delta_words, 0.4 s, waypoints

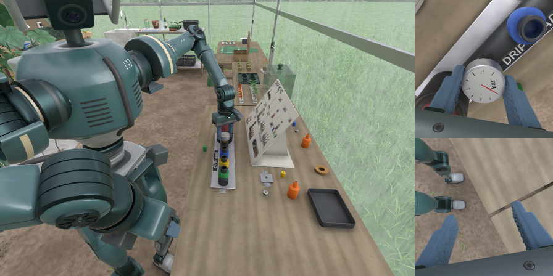R -97 345 230, 15 90 40, 94 -1 -35, 66. L 75 548 826, 1 100 1, -91 1 -42, 46. Base. Camera 648, -1 56 83, 100 1 0

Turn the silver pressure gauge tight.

R right 0 tipaway 0 L down 1 cw 52 close 10 B500500500
